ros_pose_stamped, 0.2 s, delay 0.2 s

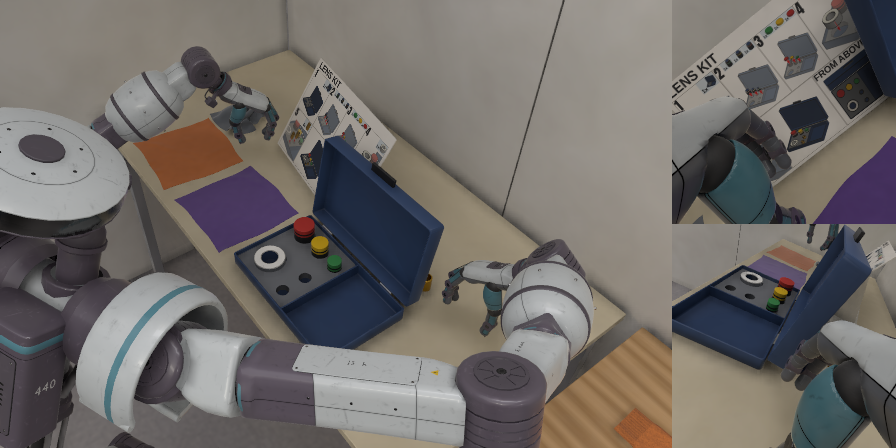R 615 -523 131, -19 8 -98, 40 92 0, 85, tips 21 5 153, 30 110 154, 6 110 154. L 850 204 162, 0 1 -100, -76 64 0, 48, tips 22 -24 153, 30 -92 155, 5 -93 155. Base. Camera -265 -681 1263, 61 34 -72, 50 -86 2
right_pose: {position: {x: 0.6150, y: -0.5230, z: 0.1314}, orientation: {x: -0.201, y: -0.974, z: -0.021, w: 0.104}}
right_gripper: {position: 0.0848}
right_thumb: {thumb_x: 0.0214, thumb_y: 0.0052, thumb_z: 0.1532}
right_index: {index_x: 0.0300, index_y: 0.1105, index_z: 0.1544}
right_middle: {middle_x: 0.0062, middle_y: 0.1104, middle_z: 0.1544}
left_pose: {position: {x: 0.8495, y: 0.2039, z: 0.1621}, orientation: {x: -0.421, y: 0.907, z: 0.003, w: 0.002}}
left_gripper: {position: 0.0481}
left_thumb: {thumb_x: 0.0217, thumb_y: -0.0238, thumb_z: 0.1535}
left_index: {index_x: 0.0303, index_y: -0.0920, index_z: 0.1546}
left_middle: {middle_x: 0.0054, middle_y: -0.0927, middle_z: 0.1547}
base: {forward: 0.0000, left: 0.0000, turn_left: 0.000}

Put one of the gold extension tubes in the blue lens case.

right_pose: {position: {x: 0.6953, y: -0.5088, z: 0.1238}, orientation: {x: -0.174, y: -0.976, z: -0.022, w: 0.126}}
right_gripper: {position: 0.0845}
right_thumb: {thumb_x: 0.0214, thumb_y: 0.0055, thumb_z: 0.1532}
right_index: {index_x: 0.0300, index_y: 0.1111, index_z: 0.1544}
right_middle: {middle_x: 0.0062, middle_y: 0.1111, middle_z: 0.1545}
left_pose: {position: {x: 0.8502, y: 0.2041, z: 0.1615}, orientation: {x: -0.421, y: 0.907, z: 0.003, w: 0.001}}
left_thumb: {thumb_x: 0.0216, thumb_y: -0.0239, thumb_z: 0.1535}
base: {forward: 0.0001, left: -0.0001, turn_left: 0.000}
